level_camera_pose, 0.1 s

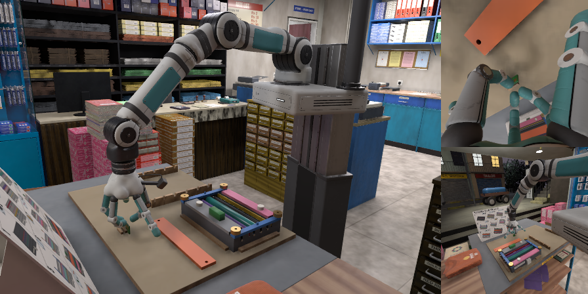R -242 441 781, 0 100 0, -82 0 -57, 15, tips 0 -16 132, 113 -37 129, 9 12 132, -9 13 132, -113 -37 129. Base. Camera 485, 1 27 96, 100 -2 0
R440610445500600500418500443015t500500500i500500500m500500500r500500500l500500500 B500500500

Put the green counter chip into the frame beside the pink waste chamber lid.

R439612446500600500419500442015i501500499
